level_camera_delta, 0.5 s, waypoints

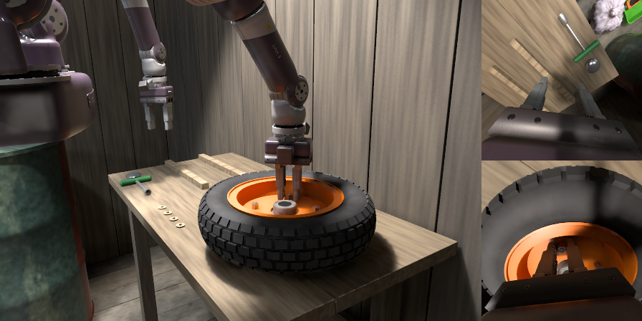R 94 290 762, -1 100 -1, 95 0 -32, 23. L -267 196 1170, 0 100 0, -93 0 36, 54. Base. Camera 380, -1 27 96, 100 4 0

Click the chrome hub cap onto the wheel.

R500473501500500500500 L399531526500439500528 B500500500
